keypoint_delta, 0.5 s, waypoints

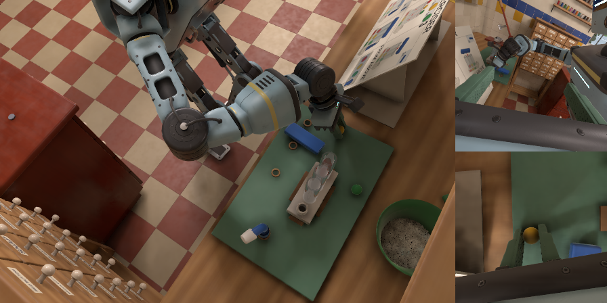R 206 841 431, 40 90 -19, -40 -1 -92, 23. L 289 564 857, -57 7 -82, -82 -18 55, 110. Base. Camera 1674, -10 91 41, 99 11 0

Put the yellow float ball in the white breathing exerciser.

R467428491487500469502500513 L500500500 B500500500
